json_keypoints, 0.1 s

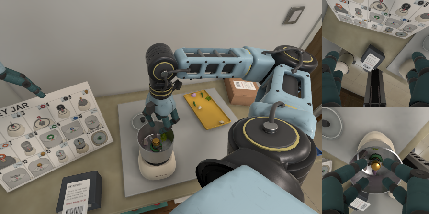R 324 -286 253, 0 0 -100, -100 -6 0, 24, tips 18 -20 131, 19 20 131, -19 20 131, -19 -20 131. L 577 0 380, 0 0 -100, 0 -100 0, 112, tips 19 66 131, 19 -66 131, -19 -66 131, -19 66 131. Base. Head -46 46. Camera 109 -61 658, 48 -50 -72, -72 -69 0
{"right": {"points": [323.9, -286.2, 373.2, 346.3, -284.7, 253.3, 302.6, -287.2, 253.2], "thumb": [18.4, -20.2, 130.9], "index": [18.6, 19.8, 131.2], "middle": [-18.6, 19.6, 130.8], "ring": [-18.6, -19.9, 130.9]}, "left": {"points": [577.6, 0.1, 500.5, 577.3, -65.5, 380.3, 577.3, 66.2, 380.6], "thumb": [18.6, 66.1, 131.0], "index": [18.6, -66.1, 131.0], "middle": [-18.6, -66.1, 131.0], "ring": [-18.6, 66.1, 131.0]}, "base": [0.0, 0.0, 0.000], "head": [-0.810, 0.807]}

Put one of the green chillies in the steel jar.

{"right": {"points": [323.8, -285.5, 413.5, 346.0, -284.3, 293.6, 302.3, -286.9, 293.5], "thumb": [18.4, -20.3, 130.9], "middle": [-18.6, 20.1, 130.6], "ring": [-18.6, -19.6, 130.7]}, "left": {"points": [577.6, 0.1, 500.6, 577.3, -65.6, 380.5, 577.3, 66.1, 380.7]}, "base": [0.0, 0.1, 0.000]}
